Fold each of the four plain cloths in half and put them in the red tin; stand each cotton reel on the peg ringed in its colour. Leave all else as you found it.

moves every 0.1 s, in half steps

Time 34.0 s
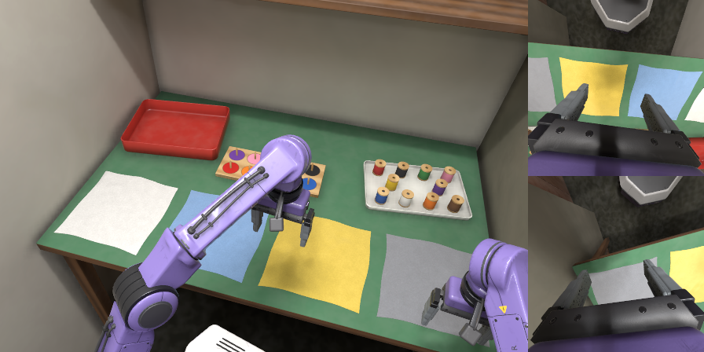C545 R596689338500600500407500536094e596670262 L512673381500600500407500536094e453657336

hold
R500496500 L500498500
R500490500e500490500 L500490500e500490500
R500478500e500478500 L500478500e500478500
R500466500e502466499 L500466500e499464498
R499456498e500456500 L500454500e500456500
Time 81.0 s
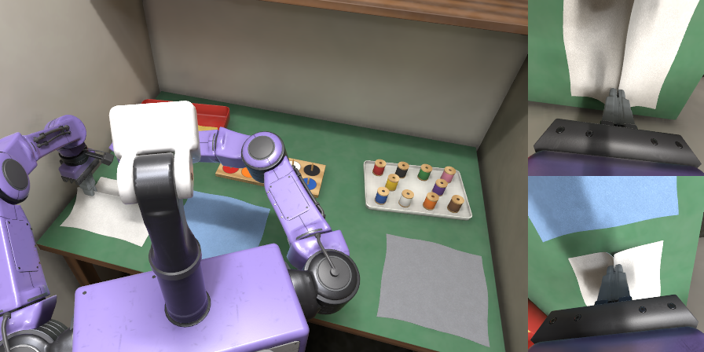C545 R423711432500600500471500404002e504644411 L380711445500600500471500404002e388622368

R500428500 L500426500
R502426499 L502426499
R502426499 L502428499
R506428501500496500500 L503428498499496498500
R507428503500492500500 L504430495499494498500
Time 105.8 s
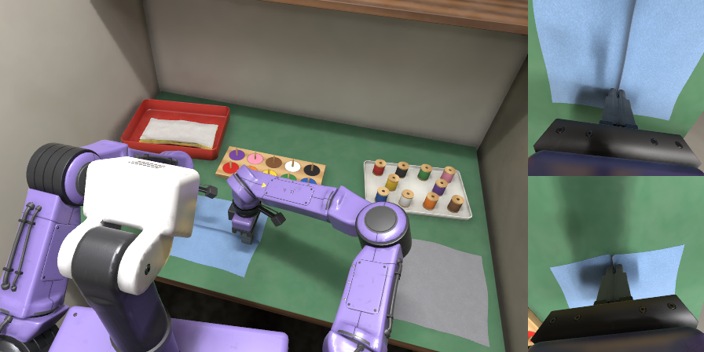C545 R493722413500600500471500404004e558647364 L449723426500600500471500404003e423615367

hold
R501506502500500500495 L500508500500500500495
hold
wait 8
R501502502 L500504500
R501496502 L500498500
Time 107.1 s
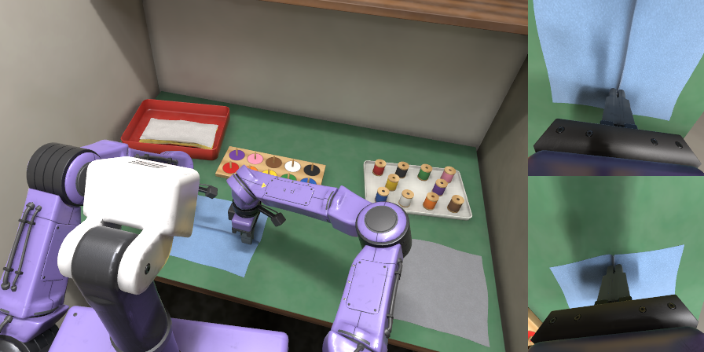C545 R493722413500600501471500404002e558647364 L449723426500600501471501404002e423614367

R501486502 L500488500
R501476502 L500476500
R500462500 L500462500
R500454500 L500452500
R500444500 L500444500
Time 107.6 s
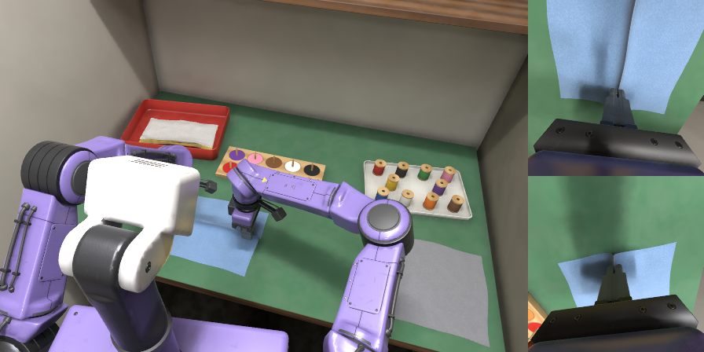C545 R493717413500600501471501404002e558644363 L449717426500600500471501404002e422612364

R500438500 L500438500
R500434500 L500434500
R500432500 L500432500
R499430503 L498430501
R500432500 L498430501
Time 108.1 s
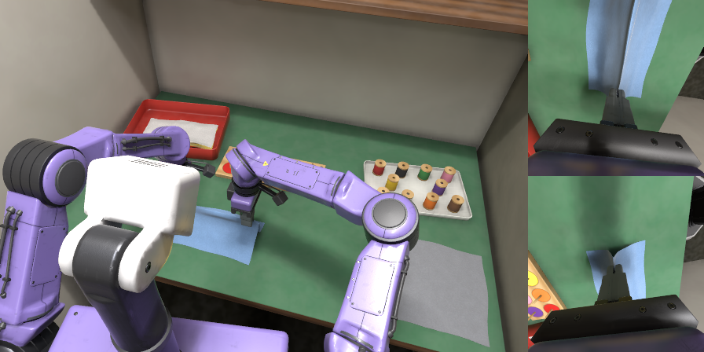C545 R493702413500600501471501404002e558637361 L449702426500600501471501404002e420606359

R498432501 L498430501498502501500
R498432501 L499432503
R498430501497502499500 L499432503
R497432502 L497434507498502501500e485490491
R496438505 L495438508
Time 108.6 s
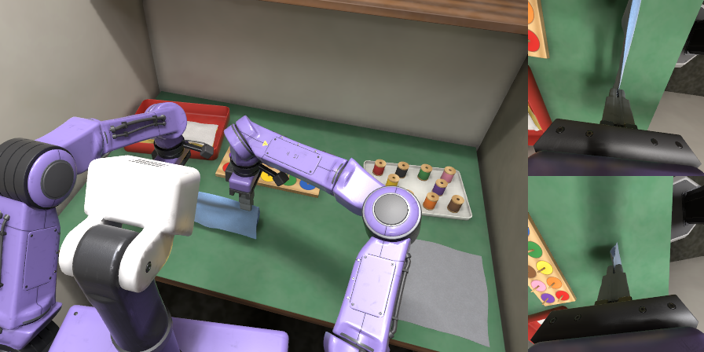C545 R493687413500600500470500405002e556630359 L448687427500600500470500405002e418602355

R495448508500502500500 L495448510
R494460509 L494460513499502498500
R494470509500502500500 L494470513
R494478509 L495480510
R495488508 L495488508
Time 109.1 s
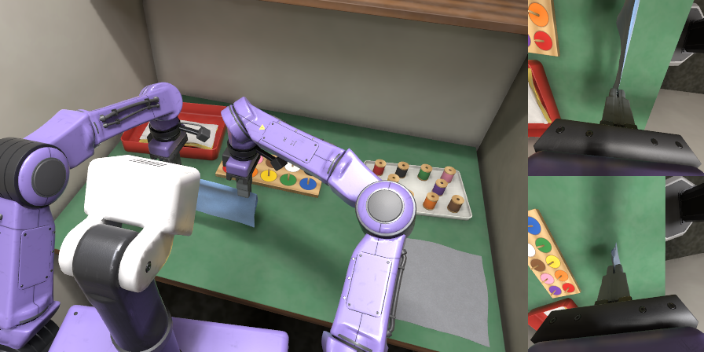C545 R491678415500600499469499405002e553626358 L447678430501600499469499405002e416602355

R498494504 L498494504
hold
hold
hold
hold
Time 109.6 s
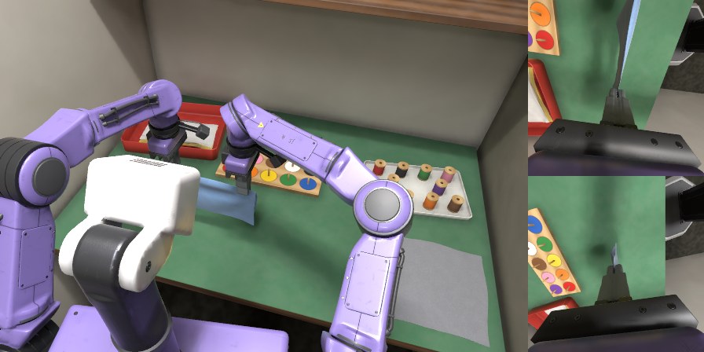C545 R491677416500600499469499405002e552626358 L447677430500600499469499405002e416602355

hold
hold
B506500503
B517500508
B530500514
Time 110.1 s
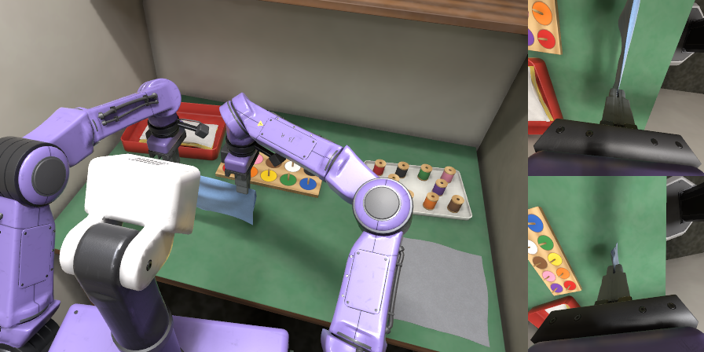C545 R490676418500600500470500405002e552626362 L446676432500600500470500405002e416602357

B542501520
B552501525
L498502504 B560502528
B565502530
R498500501 B569502532
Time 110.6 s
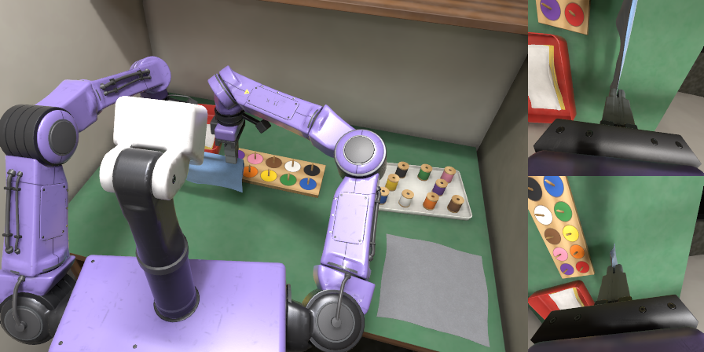C545 R481677446500600499478499402002e547626395 L436677456500600499478500402002e412602379

B570502531
B569502531
B564502529
B558502526
B549501522
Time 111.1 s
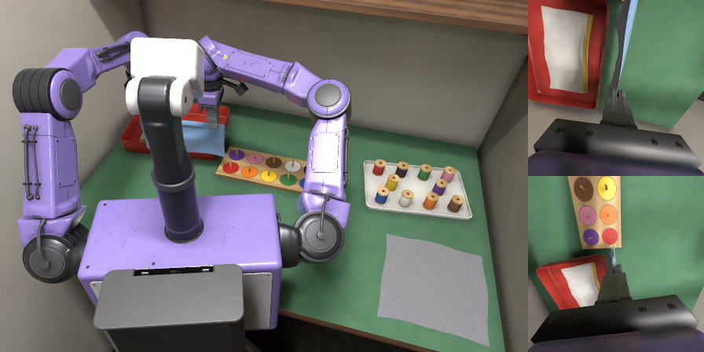C545 R466677481500600499489499401002e537626436 L420678486501600499489499401002e405602406

B538501517
R502498496 B526500511
L501496494501500502500 B513500506
hold
hold
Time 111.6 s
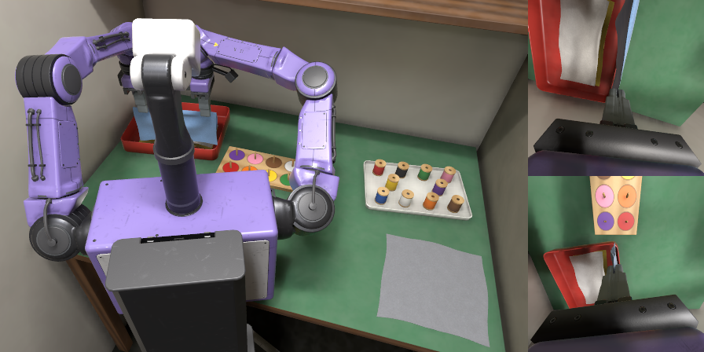C545 R460677493500600499492499400002e533626450 L414678496500600499492499400002e402602415

R502496496
hold
hold
hold
hold
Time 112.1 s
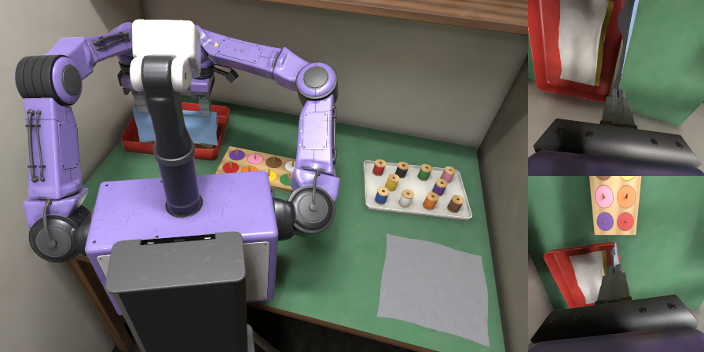C545 R460677492500600499492499400002e533626450 L414677496500600499492499400002e402602415

hold
hold
hold
hold
hold
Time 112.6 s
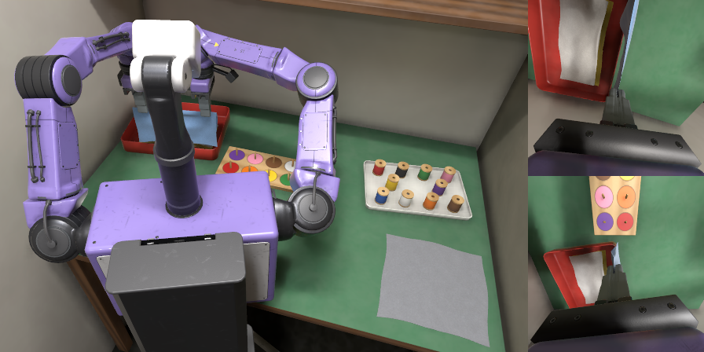C545 R460677492500600499492499400002e533626450 L414677495500600499492499400002e402602415

hold
hold
hold
hold
hold
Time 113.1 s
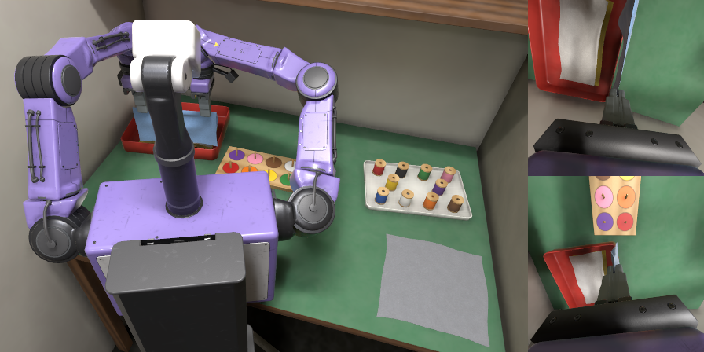C545 R460677492500600499492499400002e533626450 L414677495500600499492499400002e402602415

hold
hold
hold
hold
hold
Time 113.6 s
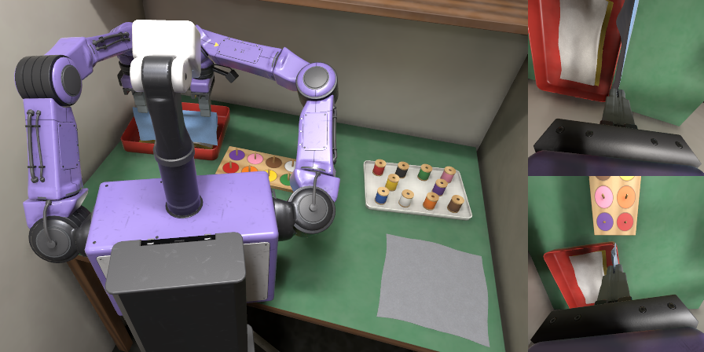C545 R460677492500600499492499400002e533626450 L414677495500600499492499400002e402602415

hold
hold
hold
hold
hold
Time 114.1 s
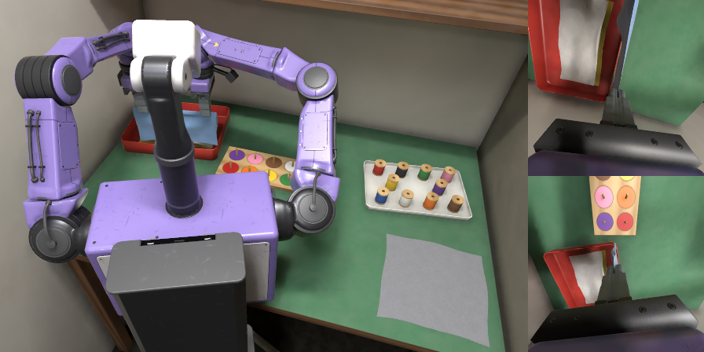C545 R460677492500600499492499400002e533626450 L414677495500600499492499400002e402602415

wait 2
R501500504502500499500 L501500504
R499500510 L500500512503500501500
R499498520506500498500 L500498522507500500500
R498498530509502499500 L498498533509500499500
R497498540513502498500 L497498543513502498500
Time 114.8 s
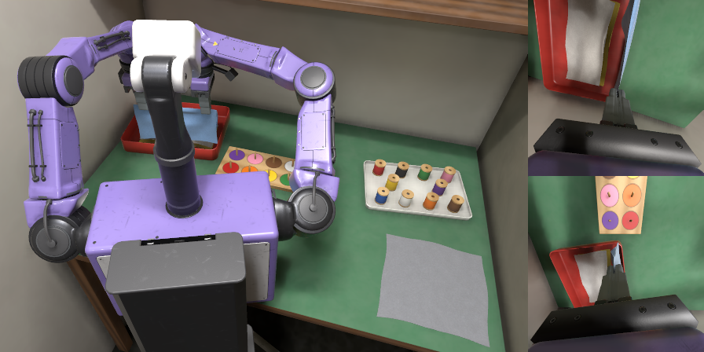C545 R460677496501600503492503400002e531626450 L414677500500600503492503400002e402603416

R497498550516502499500 L496498553516502499500
R497498562521500499500 L497498564521502499500
R497498569522502497500 L498498573522502497500
R496500574524502496500 L497500579524502496500
R497500576524502496500 L496502582524502496500
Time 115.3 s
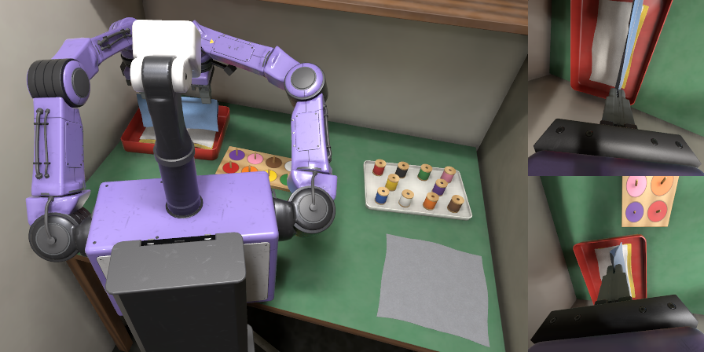C545 R459677510503598518491518402002e527627451 L413677514502598518491518402002e402608422

R495502577525502498500 L496502582525502498500
R497502576525502498500 L496502582525502498500
R497506576525504498500 L498504580525502498500
R497508576525502498500 L498506580525502498500
R495512577525502498500 L497510579525502498500
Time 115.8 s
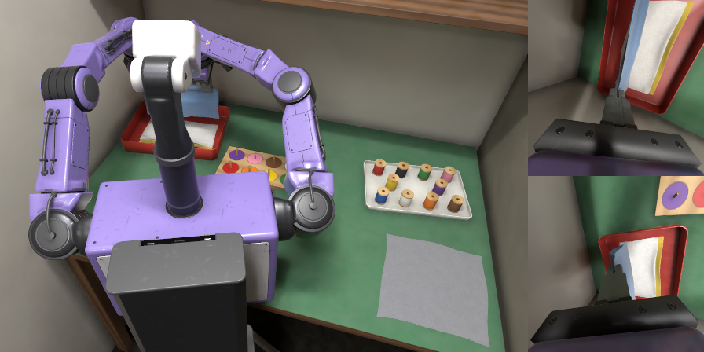C545 R458678527505594535489535407002e520630452 L412678532504594535489535407002e402616429

R496516574523502499500 L497514579525504498500
R497522572521502499500 L496522574522502497500
R497530564518502498500 L497530569518502498500
R496536553 L496536555
R497538540 L496540541
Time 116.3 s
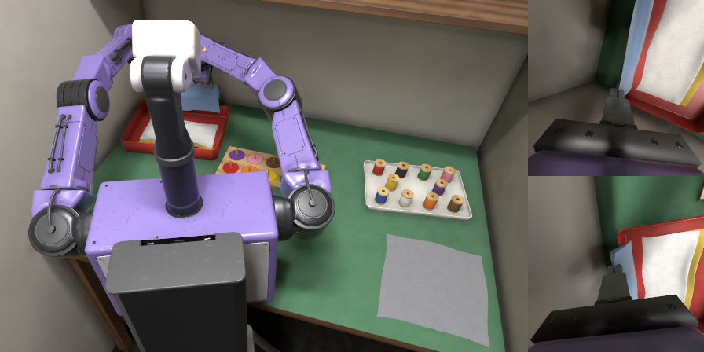C545 R457684541506589546489546412002e512637454 L411684547506589546488546412002e402629437

R498538523 L496538524
R498534511 L498532511
R499524503 L499522503
R500516500 L500516500
R501510494 L499510496
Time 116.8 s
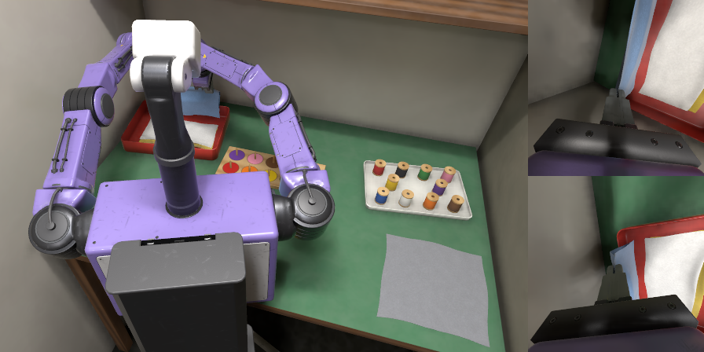C545 R457690543506588547489547412002e510642455 L411690549506588546488547412002e403635440

R500510488 L498510489
R497512481 L497512481
R497516473 L496518472
R496520469 L496520469
R496524469 L496524469
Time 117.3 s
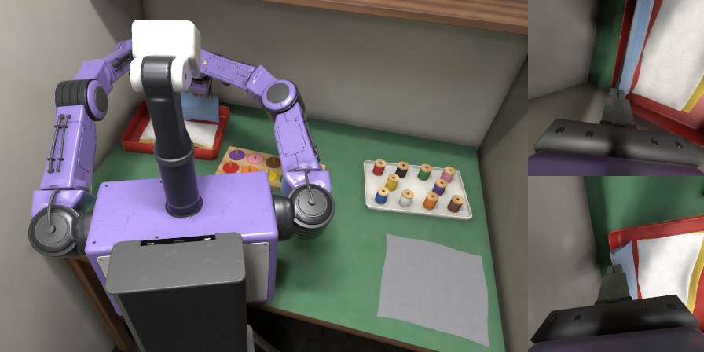C545 R456693538506588547489547413002e514641456 L410693544506588547489547413002e402628437

R496526469496500501500 L496524469496500501500
R496526469491500501500 L495526467494500502500
R495526467489500502500 L495524467491500501500
R495526467489500502500 L495526467489500502500
R495526467491500501500 L495526470489500502500e491494497
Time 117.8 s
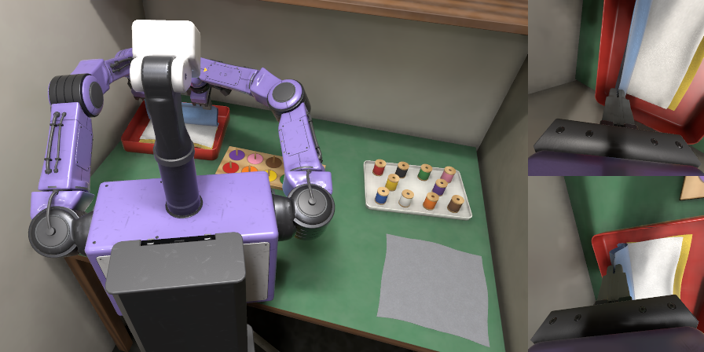C545 R455699531505591542488542410002e518641456 L409699537505591542488542410002e401624435

R495526467491500501500 L495528470489500502500
R496526469491500501500 L495528470491500501500
R496528469489500502500 L496528469491500501500
R496528469489500502500 L496526469489500502500
R496528469489500502500 L496526469489500502500
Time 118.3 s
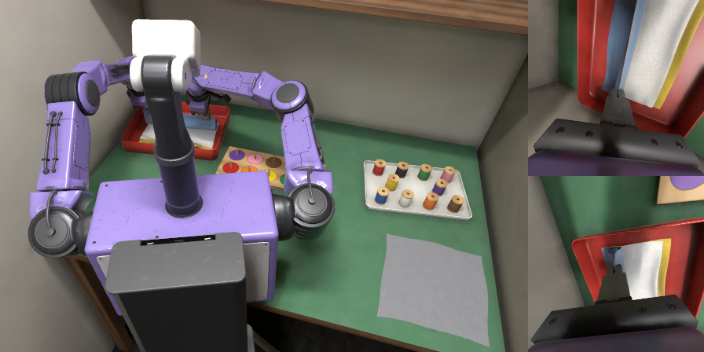C545 R455705524504594535488535407002e520642457 L408705531504594535488535407002e400622434

R495528470490500499500 L495526470489500502500
R496528472490500499500 L496530469491500501500
R495528470490500499500 L495528470491500501500
R496528469489500502500 L496528469489500502500
R496528469489500502500 L495528470489500502500
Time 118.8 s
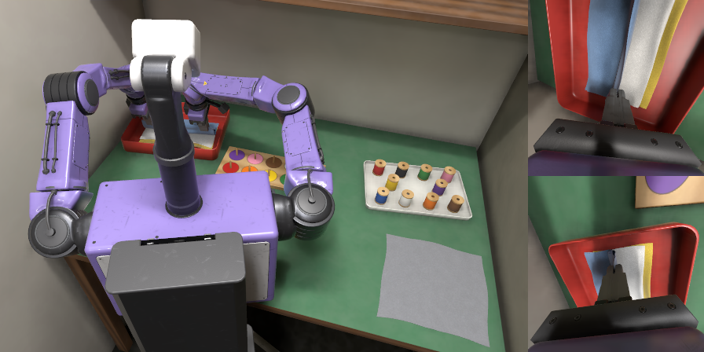C545 R454712518504596528488528405002e521644457 L407711524503596528487528405002e400622433

R497528471489500502500 L496528472489500502500
R497526473491500501500 L497526473491500501500
R497522478493500500500 L496524476491500501500
R498518482494500502500 L497518481493500500500
R497514485496500501500 L497514485
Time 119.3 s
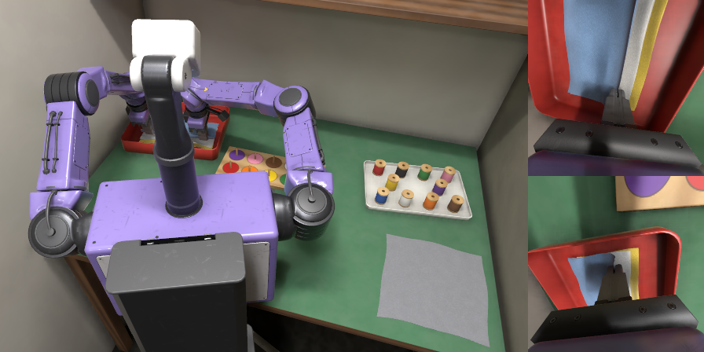C545 R453717513503598522487522403002e522646458 L407717519503598522487522403002e400622434

R498510489496500501500 L498510489496500501500
R500506493 L500506493
hold
hold
hold
R499500498500500500510 L500500500500500500510
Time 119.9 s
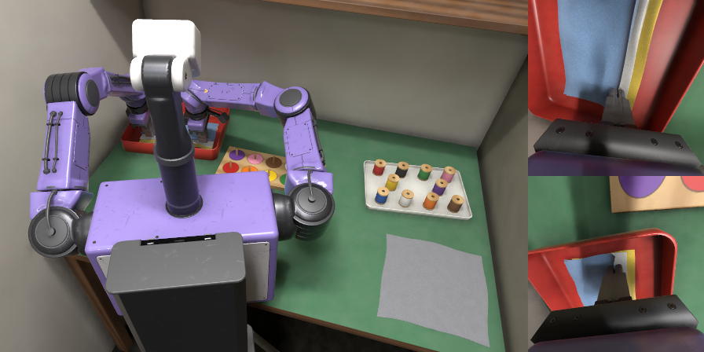C545 R453718511503598521487521403002e522647458 L407718518503598520487521403002e400622434

R499500498500500500508 L500500500500500500508
hold
hold
R500500500500500500510 L500500500500500500510
hold
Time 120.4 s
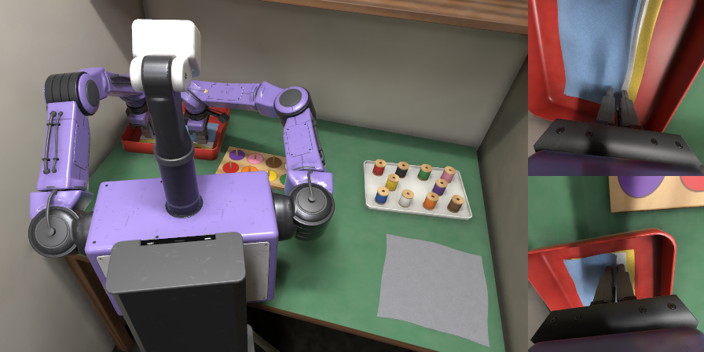C545 R453718511503598521487521403011e522647458 L407718518503598520487521403020e400622434

hold
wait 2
R499498498 L501498497
R499496496 L499496496
R500492493 L499492491
R499488491 L498488489
